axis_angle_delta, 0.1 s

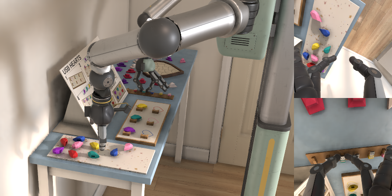R 440 -280 825, -6 14 -99, -100 1 7, 9, tips 0 -15 145, 23 103 129, 0 11 147, -23 100 131. L 446 361 918, 2 -5 -100, -39 92 -5, 33, tips 0 26 145, 23 -102 129, 0 -25 146, -23 -103 129. Base. Camera 77 1500 1669, 17 -88 -44, -97 -22 5

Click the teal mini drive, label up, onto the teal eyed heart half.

right position: 0.0 0.0 0.4; gripper: 0.0; thumb: 0.0 1.1 -0.5; index: 0.0 -0.6 0.5; middle: 0.0 -1.8 -0.9; ring: 0.0 -0.5 0.4
left position: 0.0 0.0 0.0; gripper: 3.2; thumb: 0.0 0.0 0.0; index: 0.0 0.0 0.0; middle: 0.0 0.1 0.0; ring: 0.0 -0.1 0.0
